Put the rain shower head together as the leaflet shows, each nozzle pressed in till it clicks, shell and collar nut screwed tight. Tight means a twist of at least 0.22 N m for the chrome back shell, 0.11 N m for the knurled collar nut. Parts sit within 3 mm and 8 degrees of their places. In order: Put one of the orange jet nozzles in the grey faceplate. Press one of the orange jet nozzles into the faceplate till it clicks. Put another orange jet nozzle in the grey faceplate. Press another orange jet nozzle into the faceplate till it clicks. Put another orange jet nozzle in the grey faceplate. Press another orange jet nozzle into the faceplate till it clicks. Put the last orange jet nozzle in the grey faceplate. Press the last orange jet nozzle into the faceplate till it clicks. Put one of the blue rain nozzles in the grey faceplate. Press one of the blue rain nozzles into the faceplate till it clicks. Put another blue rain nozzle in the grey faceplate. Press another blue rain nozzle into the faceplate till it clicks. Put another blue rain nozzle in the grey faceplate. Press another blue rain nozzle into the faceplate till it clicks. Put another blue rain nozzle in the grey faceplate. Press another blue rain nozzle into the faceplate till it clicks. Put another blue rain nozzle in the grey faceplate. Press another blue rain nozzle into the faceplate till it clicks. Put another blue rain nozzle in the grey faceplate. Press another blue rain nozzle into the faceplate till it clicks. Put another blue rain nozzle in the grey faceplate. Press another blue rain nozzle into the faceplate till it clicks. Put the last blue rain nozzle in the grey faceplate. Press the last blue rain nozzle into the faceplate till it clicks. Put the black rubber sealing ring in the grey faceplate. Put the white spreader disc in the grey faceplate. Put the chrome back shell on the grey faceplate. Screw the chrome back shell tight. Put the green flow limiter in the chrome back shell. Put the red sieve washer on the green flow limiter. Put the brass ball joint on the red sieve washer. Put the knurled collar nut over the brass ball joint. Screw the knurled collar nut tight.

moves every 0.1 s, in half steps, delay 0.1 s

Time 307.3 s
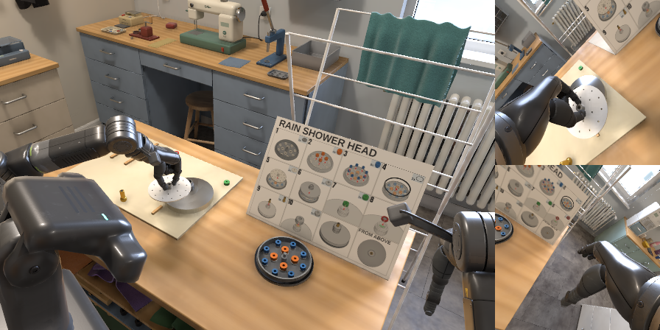C535 R586623339500600500555500584096t515488623i521606624m504606625r487607622l472604602e566623258 L461661442500600500429499430005t516467624i516439625m506455563r490458557l478458551e367630415

L612494433500514498500i500504499m500501502r500500501l501501501e591466541
L614498432500514500500e601470540
L614498434500514500500m500500502r500501502l501501502e607470533
L614498434500516498500m500500502e609474525
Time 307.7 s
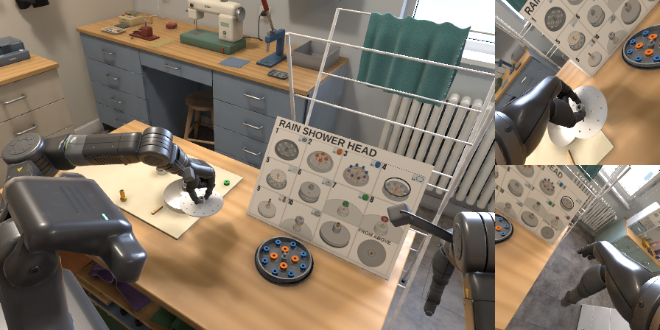C535 R586623339500600500555500584096t515488623i521606624m504606625r487607622l472604602e566623258 L484661428499600500422499438005t515467624i515438626m507456565r490458558l479459553e387624423

L614496432500516498500l500500501e617476517
L614498434500514500500i501505498e619478509
L614496434500514498500e617482501
L612496433500514498500t501494498i501506498e618484491
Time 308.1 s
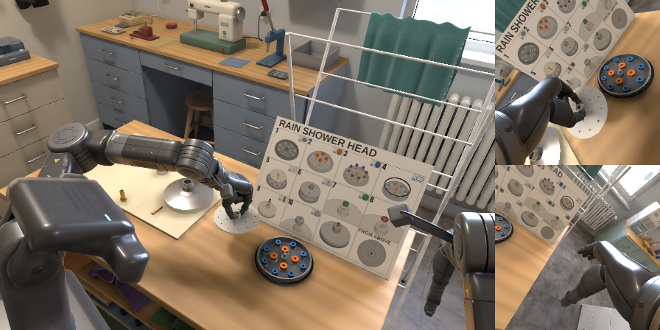C535 R586623339500600500555500584096t515488623i521606624m504606625r487607622l472604602e566623258 L509661414500600500416500446005t515468624i516439625m507456566r490458559l478459553e412619425

L607502434500514498500t501493498i501507498m500499499r500499499l500500499e615492484
L600510441500514498500t501492498i501508498m500499498r500499498l500499498e604498479
L580524454499514498500t501491497i501509497m500499497
L555538469500514498500t501490497i501510497r500499498
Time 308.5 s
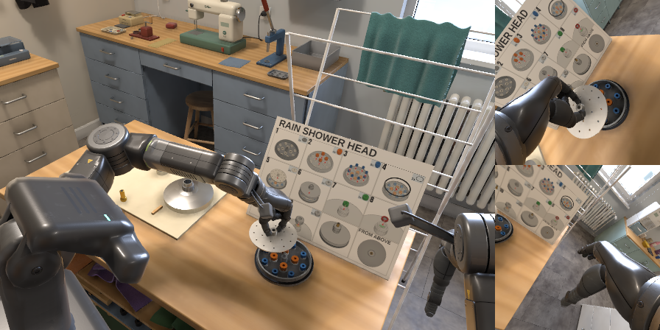C535 R586623339500600500555500584096t515488623i521606624m504606625r487607622l472604602e566623258 L530664402499600500410499455005t516467624i516439625m507455564r490458557l478459552e434618421

L529542483500512498500
L510536492l500500499
L500522500500504498500t501494498i501507498
Lt500497499i500504499m500500501l501500500
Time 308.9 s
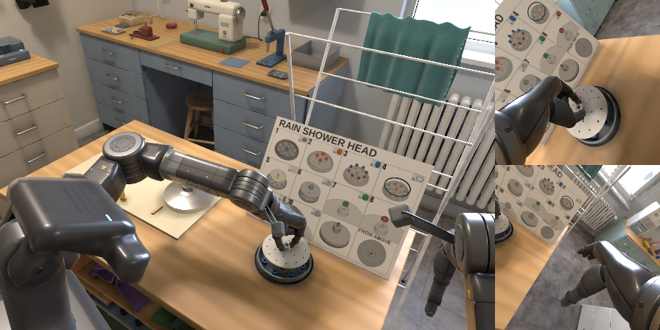C535 R586623339500600500555500584096t515488623i521606624m504606625r487607622l472604602e566623258 L534671399500600500408500461005t516467624i516439625m507455563r490457556l478458551e438622420

L496500501m500501502r500501502l501501502
hold
Lm500501502r500501502l500501502
hold
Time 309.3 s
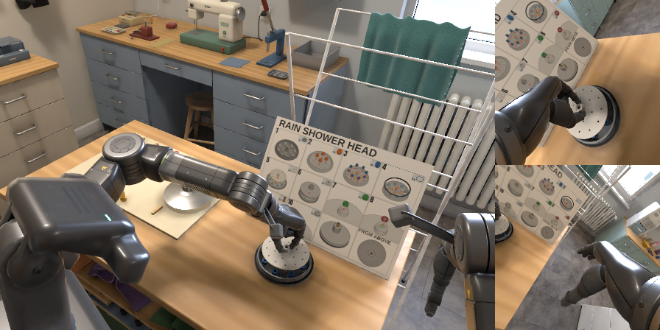C535 R586623339500600500555500584096t515488623i521606624m504606625r487607622l472604602e566623258 L534672400500600500408500461005t515468624i515439625m507456565r490458558l478460553e437623420

hold
L495498503
hold
hold
hold
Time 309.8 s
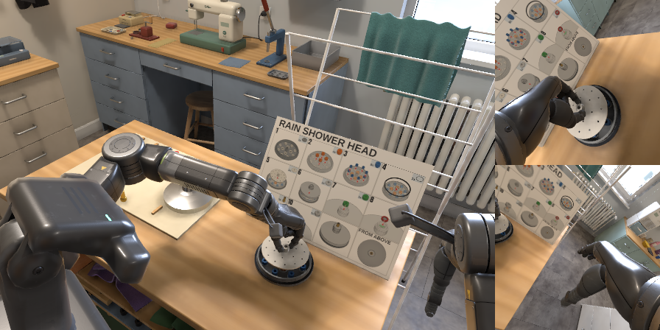C535 R586623339500600500555500584096t515488623i521606624m504606625r487607622l472604602e566623258 L534672400500600500408500461005t515468624i515439625m507456566r490458559l478460553e437623421

hold
hold
hold
L496502499498500500500
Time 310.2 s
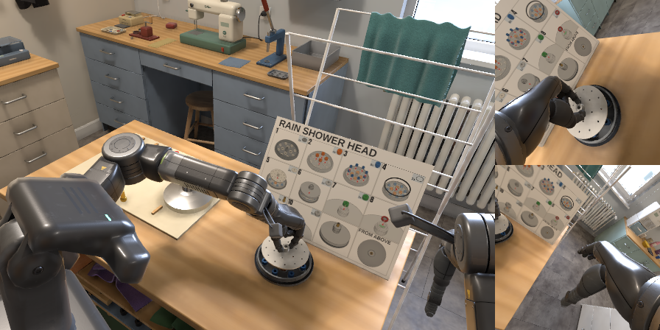C535 R586623339500600500555500584096t515488623i521606624m504606625r487607622l472604602e566623258 L534672400500600500408500461005t515468624i515439625m507456566r490458559l478460553e437623421

L497504497
L498508500498500500500
L498508500
L498510500
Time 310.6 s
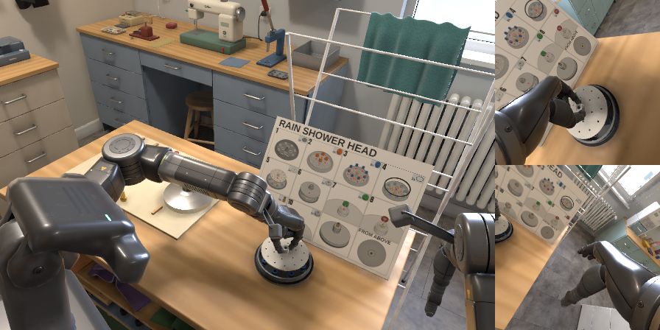C535 R586623339500600500555500584096t515488623i521606624m504606625r487607622l472604602e566623258 L534674400500600499408500461005t515468624i515439625m507456566r490458559l478460553e437624421

L498510500
L498512500
L496510499
L496506499
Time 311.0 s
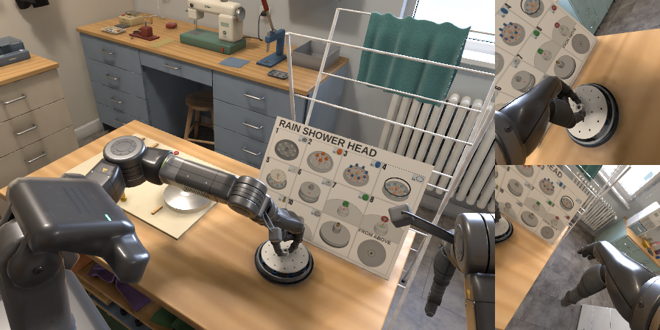C535 R586623339500600500555500584096t515488623i521606624m504606625r487607622l472604602e566623258 L534676400500600499408500461005t515468624i515439625m507456566r490458559l478460553e437626421

hold
hold
hold
Lt500498500i500502500
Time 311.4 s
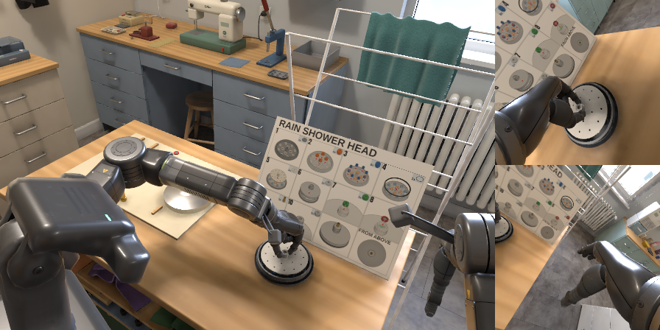C535 R586623339500600500555500584096t515488623i521606624m504606625r487607622l472604602e566623258 L534677400500600499408500461005t515468624i515439625m507456566r490458559l478460553e437626421

Lt500501500i500501500
Li500499500
Lt500502500i500498500
Lt500502500i500497500
